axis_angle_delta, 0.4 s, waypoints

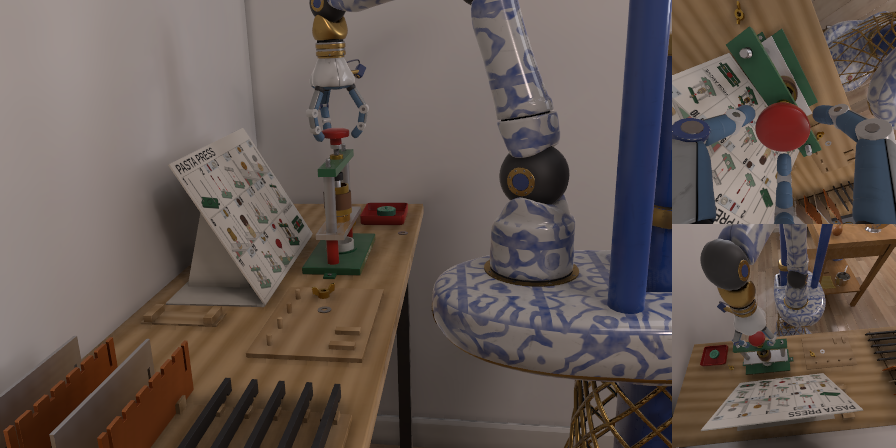R 432 -207 1072, 1 -1 -100, -47 88 -1, 70, tips 0 -43 146, 37 22 145, -37 22 145. Base. Camera 207 1108 1273, 17 -94 -29, -99 -16 -5

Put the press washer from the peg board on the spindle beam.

position: 1.6 2.7 3.1; rotation: 0.02 0.01 -1.00 10.0; gripper: 5.3; thumb: 0.0 0.5 -0.6; index: -0.5 -0.3 -0.6; middle: 0.5 -0.3 -0.6
base: 0.0 0.0 0.0
